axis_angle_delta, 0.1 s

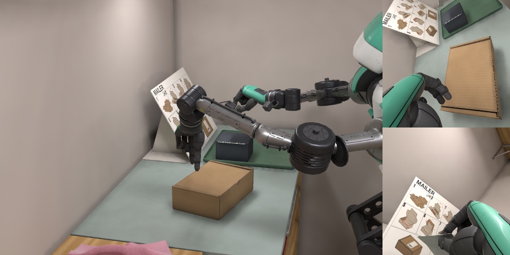R 540 -274 208, 60 -37 -71, 61 -37 70, 0, tips 15 42 124, 16 54 125, 6 44 67, -10 42 59, -22 40 54. L 630 137 169, -3 9 -100, -19 98 10, 53, tips 14 -8 125, 23 -75 125, 6 -76 125, -10 -40 66, -21 -39 59. Base. Camera 455 1573 736, 12 -94 -31, -99 -13 -1

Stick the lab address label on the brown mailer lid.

right position: 0.9 3.5 0.1; rotation: 0.00 0.00 1.00 9.5; thumb: 0.1 0.4 -0.2; index: 0.1 -0.6 -0.2; middle: 0.0 0.0 0.0; ring: 0.0 0.0 0.0; little: 0.1 0.0 0.0
left position: 0.4 -0.3 -0.2; rotation: 0.00 0.00 -1.00 1.5; gripper: 4.4; thumb: 0.1 -0.8 -0.1; index: 0.0 0.1 0.0; middle: 0.0 0.1 0.0; ring: 0.0 0.0 0.0; little: 0.0 0.0 0.0
base: 0.0 0.0 0.0
